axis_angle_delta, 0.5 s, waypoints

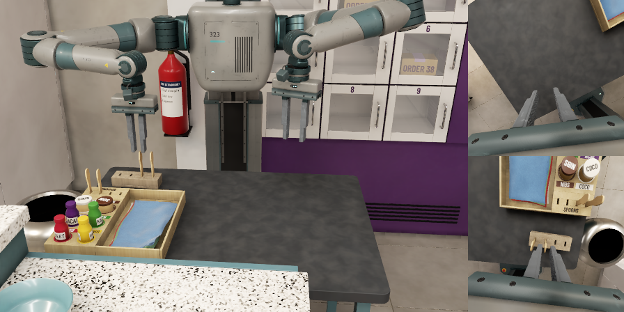R 455 -280 130, 0 0 -100, -12 -99 0, 19. L 529 185 199, 1 -1 -100, -43 -91 0, 38. Base. Camera 1843 41 731, -91 -2 -41, -2 100 -1

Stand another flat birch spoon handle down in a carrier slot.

right position: -0.3 0.2 -3.5; rotation: 0.46 0.88 0.16 0.3
left position: 0.0 0.0 0.0
base: 0.0 0.0 0.0
